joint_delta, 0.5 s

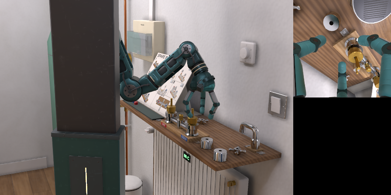R joints 87 14 118 -25 -99 -151, 56 -389 1074, 0 0 -100, 60 80 1, 68, tips 0 -43 152, 37 21 152, -37 21 153. Torso joints 843. Base. Camera -1248 -334 1458, 96 11 -24, 12 -99 0

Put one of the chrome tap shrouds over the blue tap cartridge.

R532526361427542662501t500500500i500500500m499500500 B500500500
